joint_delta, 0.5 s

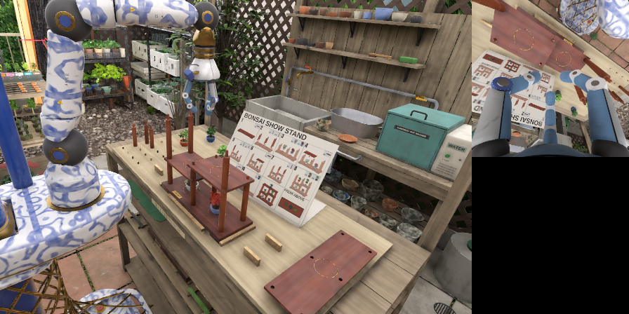R joints 33 5 10 86 -2 88 -113, 417 -159 371, 0 -2 -100, 0 100 -2, 37, tips 0 -26 146, 23 13 146, -23 13 146. Torso joints 580. Base. Camera -54 -847 640, 60 66 -46, 77 -64 8

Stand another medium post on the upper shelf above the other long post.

R362509594492493505730500t500500500i499500500m500500500 B500500500
